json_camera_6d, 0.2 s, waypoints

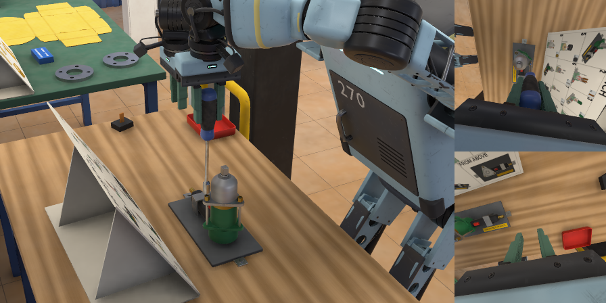R -113 -120 1435, -2 86 52, -44 -47 76, 30. L -36 -70 1148, -2 86 51, -94 16 -30, 29. Base. Camera 849, 2 -86 -51
{"right": {"position": [-0.113, -0.120, 1.435], "rotation": [-0.896, 0.214, -0.389, -0.444, -0.471, 0.763], "gripper": 0.030}, "left": {"position": [-0.036, -0.070, 1.148], "rotation": [0.340, 0.483, -0.807, -0.940, 0.159, -0.301], "gripper": 0.029}, "base": [0.000, 0.000, 0.000]}

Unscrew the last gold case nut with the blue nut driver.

{"right": {"position": [-0.114, -0.121, 1.435], "rotation": [-0.891, 0.217, -0.398, -0.453, -0.468, 0.759], "gripper": 0.030}, "left": {"position": [-0.040, -0.071, 1.149], "rotation": [-0.132, 0.497, -0.858, -0.991, -0.080, 0.107], "gripper": 0.000}, "base": [0.001, 0.000, 0.000]}
